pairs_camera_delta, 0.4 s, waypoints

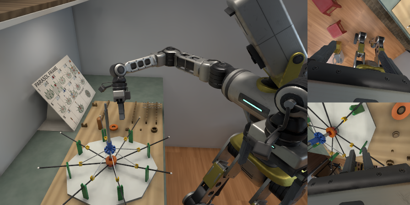R -143 64 950, 7 99 10, -4 -10 99, 19. L 245 169 470, -3 86 52, -43 -48 77, 110. Base. Camera 701, 3 -86 -52

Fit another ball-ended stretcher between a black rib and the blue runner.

R: position x=+101 y=-39 z=+90 rotation rx=+11.3 ry=+0.6 rz=+2.2 | L: position x=+0 y=+0 z=+0 rotation rx=+0.0 ry=+0.0 rz=+0.0 | base forward=+0 left=+0 turn_left=+0.0
